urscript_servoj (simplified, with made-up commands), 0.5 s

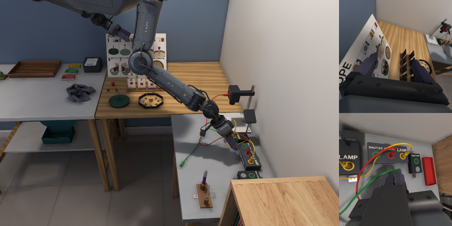R joints -25 -7 61 79 5 -26 -12, 2 -661 86, 0 -66 -75, -71 -53 46, 10. L joints 0 65 -38 107 -23 12 -138, 398 218 293, 39 -76 -52, -85 -51 10, 94. Torso joints 688. Base. Camera -847 -777 897, 69 37 -62, 49 -87 2
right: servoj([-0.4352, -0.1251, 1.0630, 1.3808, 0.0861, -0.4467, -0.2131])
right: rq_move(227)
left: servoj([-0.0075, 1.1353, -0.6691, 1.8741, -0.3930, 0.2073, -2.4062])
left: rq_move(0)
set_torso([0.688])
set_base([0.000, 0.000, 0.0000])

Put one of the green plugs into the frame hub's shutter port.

right: servoj([-0.3045, -0.0534, 1.2790, 1.2789, -0.2563, -0.4423, 0.1854])
right: rq_move(255)
set_base([0.000, 0.000, 0.0002])
